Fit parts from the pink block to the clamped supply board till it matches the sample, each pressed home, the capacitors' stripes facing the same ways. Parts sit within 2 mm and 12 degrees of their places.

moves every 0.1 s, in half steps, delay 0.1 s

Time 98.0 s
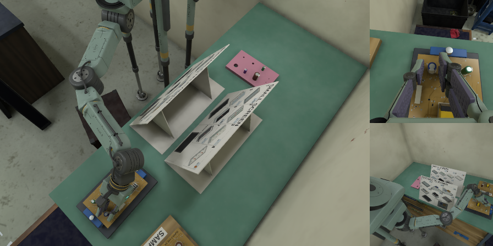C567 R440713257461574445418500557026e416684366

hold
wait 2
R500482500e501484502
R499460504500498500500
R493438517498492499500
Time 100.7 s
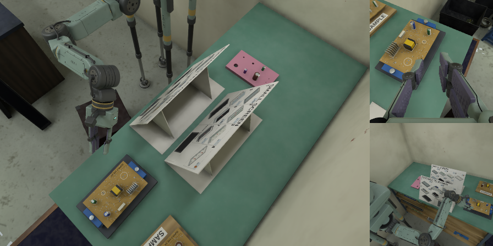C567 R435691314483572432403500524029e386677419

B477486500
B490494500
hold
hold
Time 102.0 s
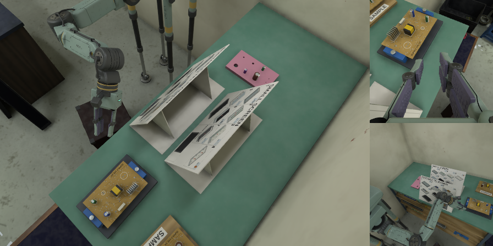C567 R437690326484572432402500522029e385677427

R554474574500486500500
R562474582500486500500
R567476586500484500500e493484508
R569478586500484500500e498482506
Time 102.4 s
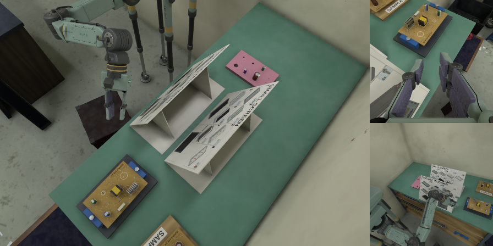C567 R448685342491571430401500512029e382675429

R569480586500484500500e504484501
R569482585502486501500e512484495
R573484586502486501500e520484489
R576486584500486500500e522482488
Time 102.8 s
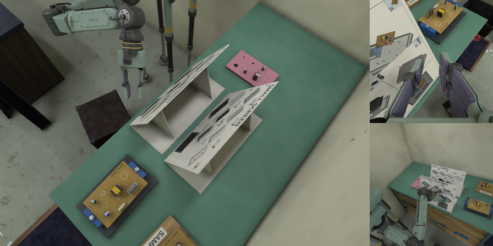C567 R463681360499571429400499501029e385671429

R576488582500486500500e529478486
R576490582500486500500e529458494
R577490585501486498500e531442501
R574492582501488498500e537450496
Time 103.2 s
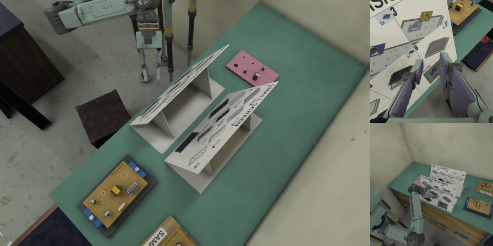C567 R479678378506570429400499491029e390663427

R577494580500486500500
R581496582500486500500
R581496582498488499500
R579496579498488499500
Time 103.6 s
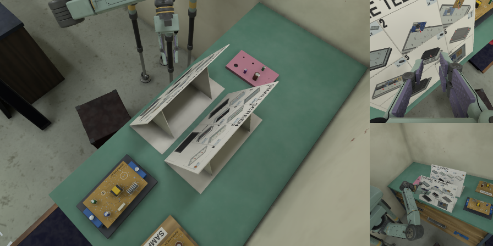C567 R495677395513570429402500482029e403656424

R580498577500486500500
R583500574501486498500e585484481
R586502571501486498500
R589506567500484500500
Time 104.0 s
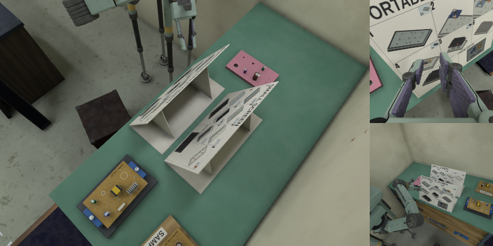C567 R512677412520569430404500472029e420651420

R591508566500482500500
R595510561500482500500
R599514554501482498500
R600518543501480498500
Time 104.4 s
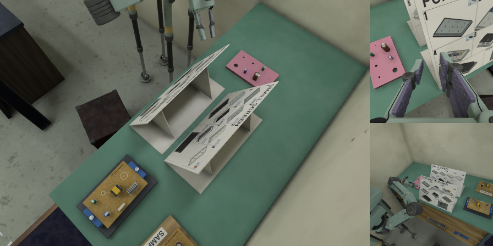C567 R532678425528569433408499461029e440647420

R603524534502478501500e586522498
R606530522502478501500
R608536508502476501500
R604540493504476501500e564564487
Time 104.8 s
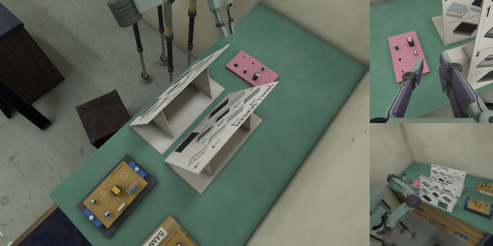C567 R554684432537570438415499448029e458652421

R600542479504476501500e556574485
R598548470504476501500e548560493
R598550464504476501500e540546499
R592548464504476501500
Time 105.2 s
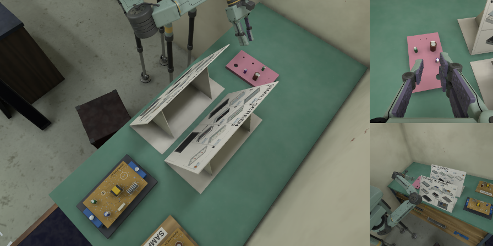C567 R576693428545572448425499434029e469664420

R587548465502478501500
R578546466502480501500
R562542474502484501500
R537540481500490500500
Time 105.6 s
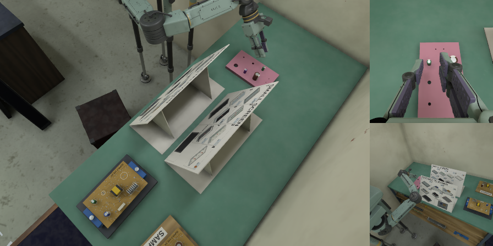C567 R593703421551574456435500424029e478672421

R520538489501494498500
R509526492
hold
hold
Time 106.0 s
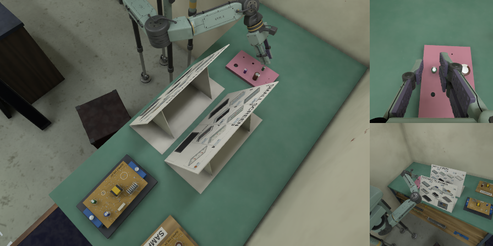C567 R597709419553574459438500422029e479676421

hold
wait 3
R501502498
hold
hold
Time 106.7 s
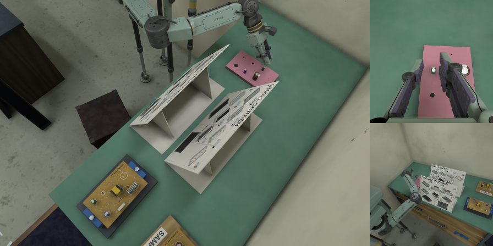C567 R597709419553574459438500422029e479676421

hold
R499510496
R498524493
R498534493
R499536498e497508497
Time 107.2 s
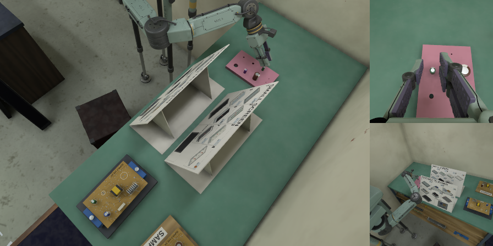C567 R597713418553574459438500422029e478679420

R498532499e499508498
R498526499
R500516500
R500506500499500502500
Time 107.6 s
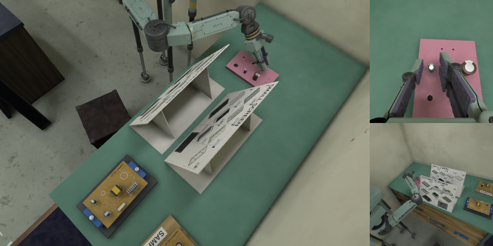C567 R597719418553574459438500422029e477680420

hold
R500500500500500500471
hold
hold
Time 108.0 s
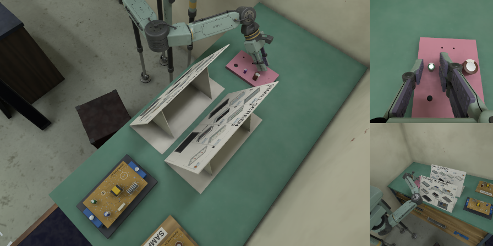C567 R597719418552574459438500422024e478680420

hold
hold
hold
hold
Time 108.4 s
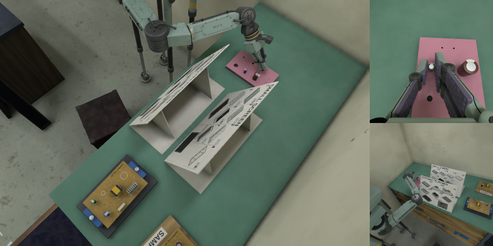C567 R597719418552574459438500422012e478680420

hold
hold
hold
R500498500498510499500
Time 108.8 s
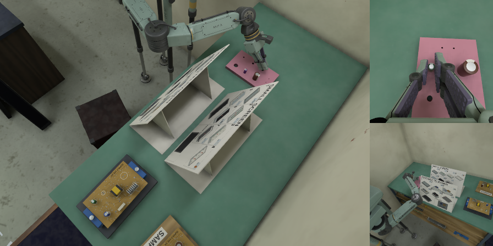C567 R597719418552574459438500422012e478680420

R502498501498522499500
R501498502500532500500
R501498502500536500500
R501498502500538500500
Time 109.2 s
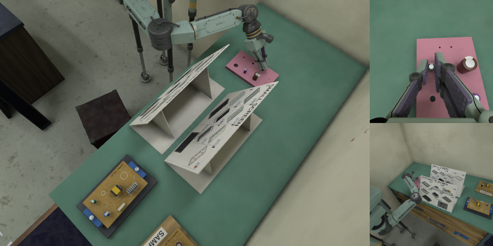C567 R597719418545574450426500433012e484679423

R502500501500538500500
R502500501500538500500
R502500501500538500500
R504500501498538501500
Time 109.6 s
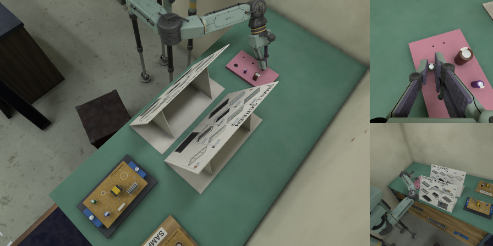C567 R597719418530574440410500456012e494679431

R502500501498538501500e547494545
R501500502500538500500
R502498501501538498500
R504500501500536500500
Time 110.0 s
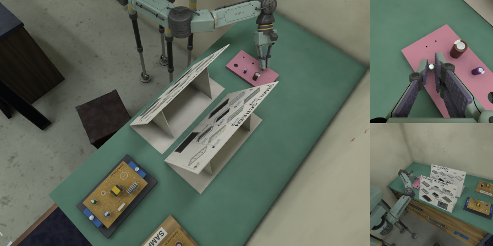C567 R598719418511574434401500483012e504679440

R502500501498536499500
R502500501498536499500
R502500501500536500500
R502502501500530500500
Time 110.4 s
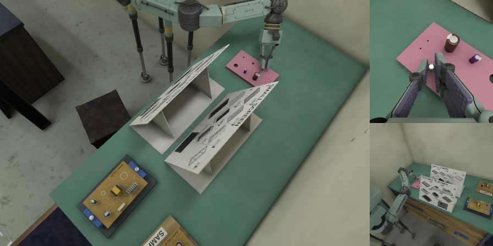C567 R598719418494574433400500510012e514680453

R502502501498522499500
R501502498498510499500
R500500500500504500513
R500500500500500500500
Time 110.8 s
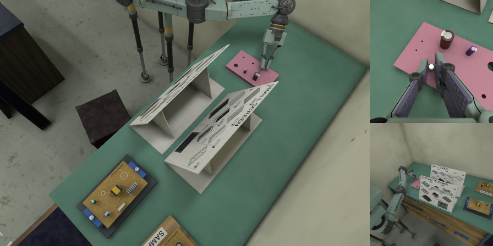C567 R599719418484574435403500523012e518681461

hold
hold
hold
hold
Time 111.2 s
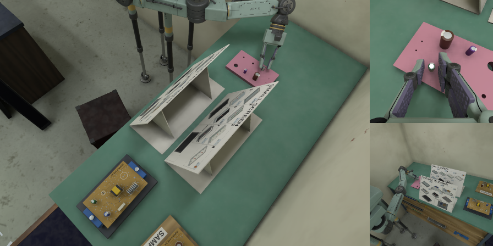C567 R599719418485574435403500523025e518681461

R500500500500498500500
R500498500502490501500
R499496498502478501500
R499498498502470499500
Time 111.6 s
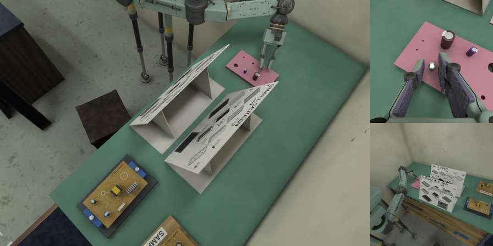C567 R599719418489574434401500516025e515680455

R498500499504464499500e450488427
R498500499504464501500
R496500499504464501500
R498502499504462501500
